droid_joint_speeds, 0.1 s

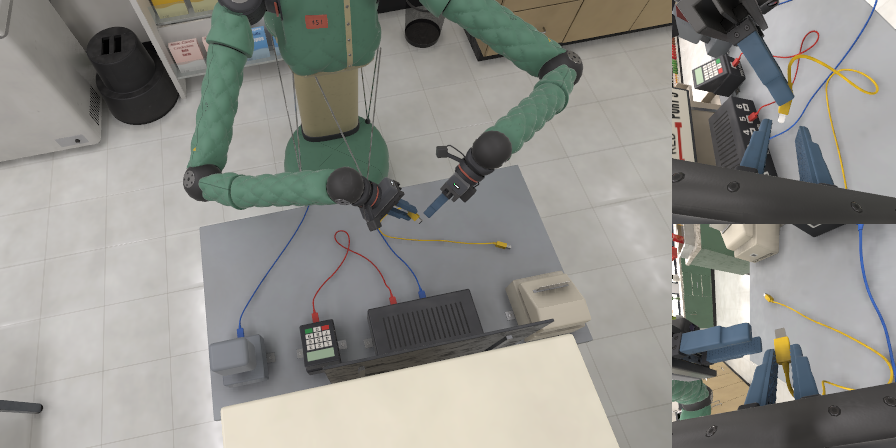R joints 58 27 -50 107 -104 69 53, 778 82 1032, 18 75 -64, 27 -66 -70, 16. L joints 63 49 -53 111 -91 66 -86, 789 136 1046, 26 -66 -70, -55 49 -67, 28. Torso joints 642. Base. Camera 1260 -153 2096, -42 4 -91, 19 98 -5

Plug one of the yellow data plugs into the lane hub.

[0.06, -0.02, -0.09, -0.04, -0.17, 0.04, 0.06, 1.00, 0.15, 0.13, -0.12, -0.27, 0.12, 0.38, 0.17, 0.75, 0.001, 0.000, 0.000, 0.00]
